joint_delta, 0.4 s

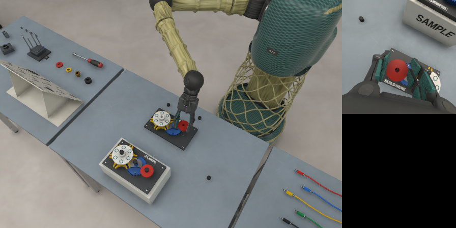R joints 103 42 75 106 76 63 52, 824 -101 120, 44 14 -89, 30 -95 0, 52. Torso joints 562. Camera 1325 259 1173, -41 -35 -84, -65 76 0

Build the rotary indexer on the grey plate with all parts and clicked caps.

R496498497499494496503491
